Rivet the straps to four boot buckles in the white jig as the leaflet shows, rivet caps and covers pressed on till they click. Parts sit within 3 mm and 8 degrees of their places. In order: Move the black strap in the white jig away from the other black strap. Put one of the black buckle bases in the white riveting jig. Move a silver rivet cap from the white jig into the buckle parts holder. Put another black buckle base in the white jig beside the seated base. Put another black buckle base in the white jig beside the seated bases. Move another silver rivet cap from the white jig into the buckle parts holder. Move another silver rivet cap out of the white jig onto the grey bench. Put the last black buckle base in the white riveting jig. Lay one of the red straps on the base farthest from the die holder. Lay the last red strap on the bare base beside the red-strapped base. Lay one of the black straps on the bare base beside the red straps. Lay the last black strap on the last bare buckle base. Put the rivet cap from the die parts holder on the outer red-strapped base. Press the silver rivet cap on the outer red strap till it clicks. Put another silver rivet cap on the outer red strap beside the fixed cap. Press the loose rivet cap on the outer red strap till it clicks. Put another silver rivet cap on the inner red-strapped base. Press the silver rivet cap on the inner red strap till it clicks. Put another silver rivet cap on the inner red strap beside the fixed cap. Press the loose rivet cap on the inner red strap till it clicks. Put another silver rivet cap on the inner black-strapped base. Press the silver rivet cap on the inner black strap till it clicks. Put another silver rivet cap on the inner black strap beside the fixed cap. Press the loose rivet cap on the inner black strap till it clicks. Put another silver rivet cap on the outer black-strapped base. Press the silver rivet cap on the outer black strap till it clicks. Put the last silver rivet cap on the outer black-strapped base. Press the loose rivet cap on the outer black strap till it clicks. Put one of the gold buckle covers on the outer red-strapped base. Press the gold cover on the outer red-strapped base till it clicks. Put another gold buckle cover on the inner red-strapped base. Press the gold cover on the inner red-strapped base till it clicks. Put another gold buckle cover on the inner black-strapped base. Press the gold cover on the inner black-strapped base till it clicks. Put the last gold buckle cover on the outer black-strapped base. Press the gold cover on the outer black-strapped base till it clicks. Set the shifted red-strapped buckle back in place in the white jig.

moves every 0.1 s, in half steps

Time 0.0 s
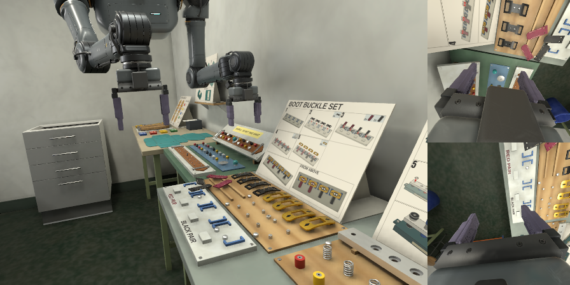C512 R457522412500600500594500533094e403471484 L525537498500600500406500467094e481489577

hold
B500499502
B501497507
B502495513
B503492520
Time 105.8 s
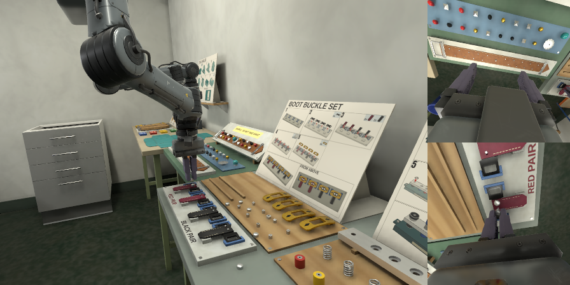C512 R476574465500600500406500467011e454485387 L473537571500600500533500406094e394489527

hold
hold
hold
R500504500
R500506500
R500506500
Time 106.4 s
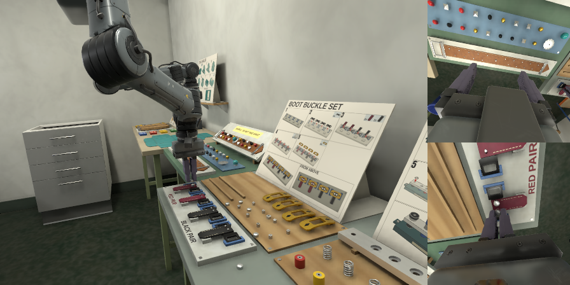C512 R476575465500600500405500467011e454485388 L473537571500600500533500406094e394489527

R500506500
R500508500
R500510500
hold
hold
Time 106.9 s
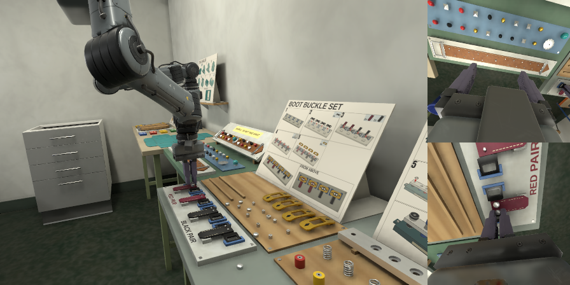C512 R476577465500600500405500467011e455485388 L473537571500600500533500406094e394489527

hold
R500502500500500500510
R500502500500500500507
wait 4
R500498500
R500490500
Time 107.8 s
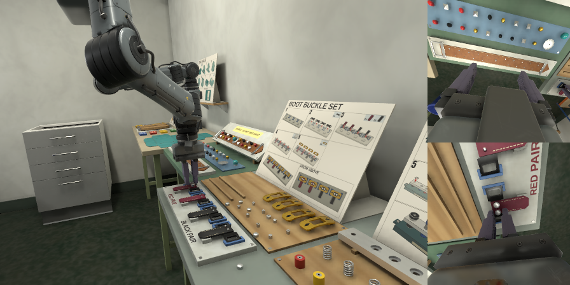C512 R476577465500600500405500467018e455485388 L473537571500600500533500406094e394489527

R502484499
R511488502
R517496507
R513504506
R505508502
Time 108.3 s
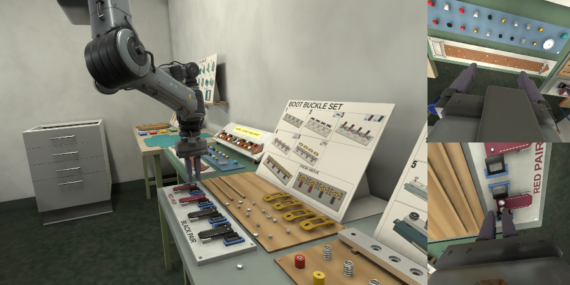C512 R479575466500600500405500467018e455485389 L473537571500600500533500406094e394489527

R500510500
R500510500
R500512500
R500516500
R500518500
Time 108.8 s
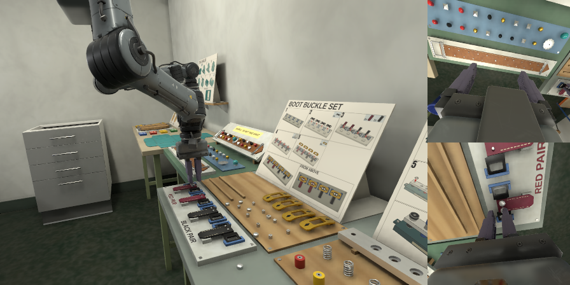C512 R479576466500600500406500467018e455485390 L473537571500600500533500406094e394489527

R500520500
hold
hold
R500506500
R501494497502500499503
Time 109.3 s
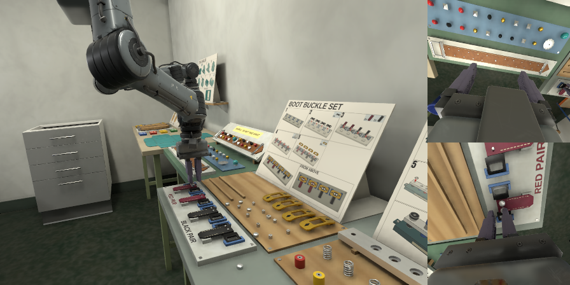C512 R479576466499600499405499467018e455486390 L473537571500600500533500406094e394490527

R515484484501494497500
R533478469501490497500
R550482450502484499500
R562488437500478500500
R567494433500478500500
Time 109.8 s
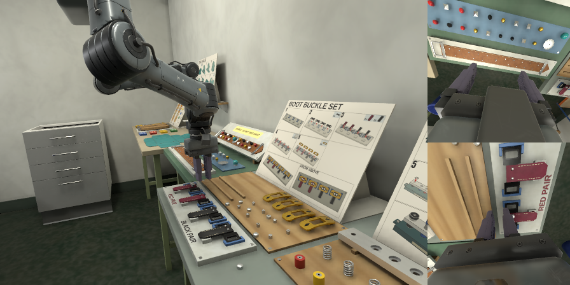C512 R489572456500600500410500456021e457483384 L473537571500600500533500406094e394490527

R569500432500478500500
R567506433500476500500
R565510434500478500500
R559514440500482500500
R549516453500484500500
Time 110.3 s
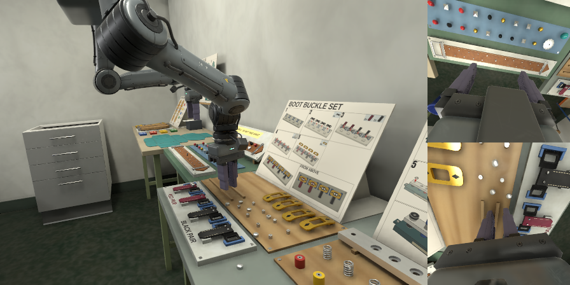C512 R507574437500600500421500439021e468477376 L473537571500600500533500406094e394489527

R531516469500488500500
R519514482500494500500
R507508491
hold
R500500500
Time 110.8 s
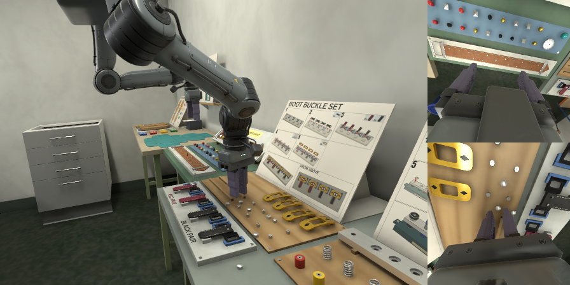C512 R512577433500600500425500434021e471475375 L473537571500600500533500406094e394489527

hold
R500504500
R500516500
R500528500500498500500
R500526500
R501514502500500500500
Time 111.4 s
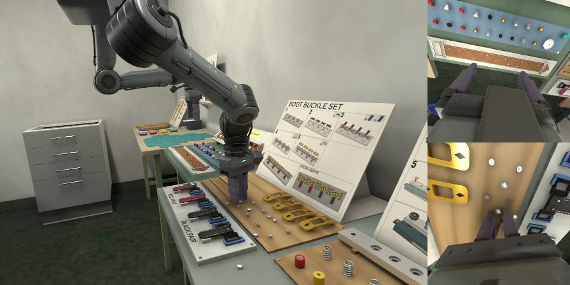C512 R512581433500600500425500434021e471476377 L473537571500600500533500406094e394489527

hold
R497502499
R497502499500500500479
hold
hold
